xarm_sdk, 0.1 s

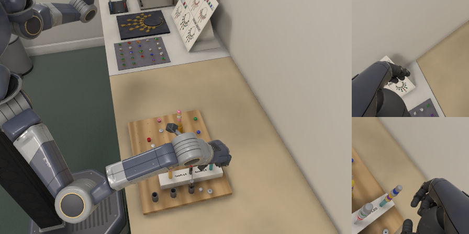R 606 -336 179, 1 4 -100, 91 42 3, 13, tips 18 27 106, 17 67 108, 6 44 74, -10 40 66, -22 39 59. L 505 337 417, 0 0 -100, -100 0 0, 96, tips 15 12 123, 21 -106 124, 4 -106 125, -13 -107 122, -28 -104 102. Base. Camera 390 -814 974, 15 65 -74, 97 -23 -1
right.set_servo_cartesian([606.5, -336.1, 179.0, 178.4, -2.0, 114.7])
right.set_gripper_position(116)
right.move_thumb(17.7, 27.1, 106.4)
right.move_index(17.2, 66.9, 107.9)
right.move_middle(6.2, 43.6, 73.7)
right.move_ring(-10.2, 40.3, 65.9)
right.move_little(-21.8, 39.2, 59.1)
left.set_servo_cartesian([505.1, 337.0, 417.2, 179.9, 0.0, -90.0])
left.set_gripper_position(850)
left.move_thumb(15.1, 12.0, 123.1)
left.move_index(21.1, -105.7, 124.2)
left.move_middle(4.0, -106.2, 125.3)
left.move_ring(-12.5, -106.9, 121.5)
left.move_little(-28.1, -104.4, 102.2)
base.move(0.0, 0.0, 0.0)

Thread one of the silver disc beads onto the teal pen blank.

right.set_servo_cartesian([610.8, -353.6, 140.2, 178.1, -1.7, 119.7])
right.set_gripper_position(119)
right.move_index(17.2, 67.5, 108.1)
right.move_middle(6.2, 43.7, 73.8)
right.move_ring(-10.2, 40.0, 65.2)
right.move_little(-21.6, 39.1, 59.3)
left.set_servo_cartesian([505.1, 337.5, 417.0, 179.9, 0.0, -90.0])
base.move(0.1, 0.1, 0.0)
